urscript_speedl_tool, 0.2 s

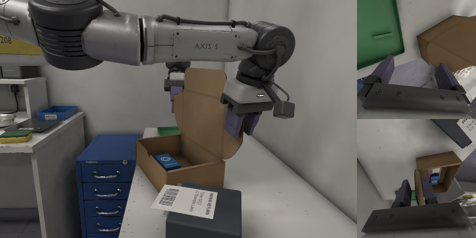R 133 134 479, -12 96 25, -90 0 -44, 28. L -3 150 823, -1 82 -57, -2 -57 -82, 94. Base. Camera 1084, 1 24 97, 100 -3 0

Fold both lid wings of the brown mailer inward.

speedl(in_tool([0.002, 0.004, -0.003, 0.00, 0.00, 0.00]), a=5) # right
rq_move(193) # right
speedl(in_tool([0.000, 0.000, 0.000, 0.00, 0.00, 0.00]), a=5) # left
rq_move(0) # left
set_base([0.000, 0.000, 0.00])
